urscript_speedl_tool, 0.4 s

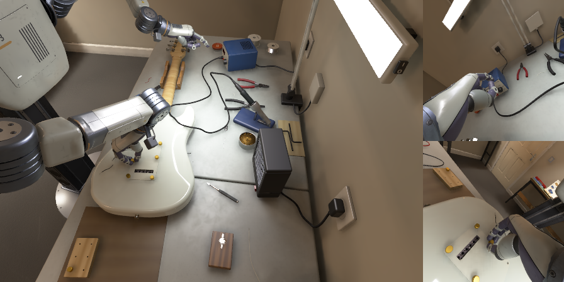R -252 636 418, 1 100 0, -97 0 -23, 4, tips 15 37 124, 24 54 125, 6 57 125, -10 40 65, -22 39 58. L -79 579 938, 36 93 9, -90 37 -22, 0, tips 33 -78 94, 29 -110 121, 5 -40 64, -10 -37 59, -22 -37 54. Base. Camera 716, 0 79 61, 100 0 0

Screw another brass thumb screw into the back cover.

speedl(in_tool([0.001, 0.000, -0.001, 0.00, 0.02, 1.99]), a=5) # right
rq_move(255) # right
set_thumb([0.000, 0.000, 0.000]) # right
set_index([0.000, -0.002, 0.000]) # right
set_middle([0.000, 0.000, 0.000]) # right
set_ring([0.000, 0.000, -0.007]) # right
set_little([0.001, 0.002, -0.007]) # right
speedl(in_tool([0.000, 0.000, 0.000, 0.00, 0.00, 0.00]), a=5) # left
rq_move(255) # left
set_thumb([0.000, 0.000, 0.000]) # left
set_index([0.000, 0.000, 0.000]) # left
set_middle([0.000, 0.000, 0.000]) # left
set_ring([0.000, 0.000, 0.000]) # left
set_little([0.000, 0.000, 0.000]) # left
set_base([0.000, 0.000, 0.000])
